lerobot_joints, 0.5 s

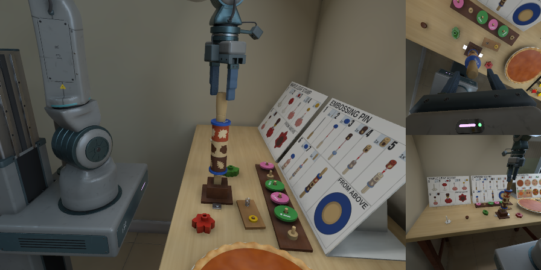R joints 120 7 130 104 -6 81 161, 418 30 307, 0 0 -100, 50 -87 0, 64. Torso joints 436. Camera 376 -569 409, 0 94 -34, 100 1 3
{"j1.pos": 120.2, "j2.pos": 7.5, "j3.pos": 130.4, "j4.pos": 103.7, "j5.pos": -5.7, "j6.pos": 81.2, "j7.pos": 161.5, "grip.pos": 58, "t1.pos": 436.4}

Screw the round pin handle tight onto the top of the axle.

{"j1.pos": 117.0, "j2.pos": 28.0, "j3.pos": 145.8, "j4.pos": 107.2, "j5.pos": -21.8, "j6.pos": 83.0, "j7.pos": 162.3, "grip.pos": 58, "t1.pos": 436.3}
